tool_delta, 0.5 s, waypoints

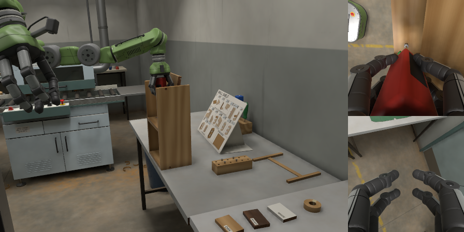R -255 117 540, 38 87 -32, -5 -33 -94, 21, tips 19 -19 147, 18 19 147, -18 19 147, -18 -18 147. L -67 280 1347, 5 99 -9, 95 -2 31, 22, tips 20 17 144, 18 -20 145, -18 -16 144, -18 15 144. Base. Camera 640, -1 28 96, 100 4 0

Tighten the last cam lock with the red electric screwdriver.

R500500500 L500500502500500500485t498468481i500549463m500544469r501457469 B500500500
